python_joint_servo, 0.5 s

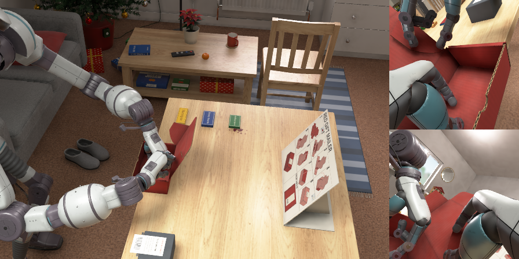R joints 48 23 -14 95 90 -52 -57, 776 -72 898, 35 61 -71, 35 62 71, 23, tips 21 28 153, 22 89 155, 9 54 93. L joints 59 28 -43 105 38 -72 9, 704 25 792, -1 0 -100, -78 63 1, 13, tips 21 -33 153, 23 -79 153, 9 -54 89. Torso joints 450. Base. Camera 1028 -1320 2161, -9 76 -64, 99 13 2
right.servo_j([0.832, 0.397, -0.243, 1.653, 1.565, -0.912, -0.998])
right.gripper.move(0.023)
right.move_thumb(0.021, 0.028, 0.153)
right.move_index(0.022, 0.089, 0.155)
right.move_middle(0.009, 0.054, 0.093)
left.servo_j([1.022, 0.482, -0.745, 1.827, 0.671, -1.260, 0.154])
left.gripper.move(0.013)
left.move_thumb(0.021, -0.033, 0.153)
left.move_index(0.023, -0.079, 0.153)
left.move_middle(0.009, -0.054, 0.089)
torso.move(0.450)
base.move(0.000, 0.000, 0.000)

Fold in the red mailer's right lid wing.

right.servo_j([0.792, 0.432, -0.217, 1.708, 1.608, -0.943, -1.006])
right.gripper.move(0.024)
right.move_thumb(0.022, 0.029, 0.153)
right.move_index(0.021, 0.090, 0.155)
right.move_middle(0.009, 0.054, 0.092)
left.servo_j([1.005, 0.482, -0.750, 1.812, 0.659, -1.226, 0.144])
left.gripper.move(0.015)
left.move_index(0.023, -0.083, 0.155)
torso.move(0.449)
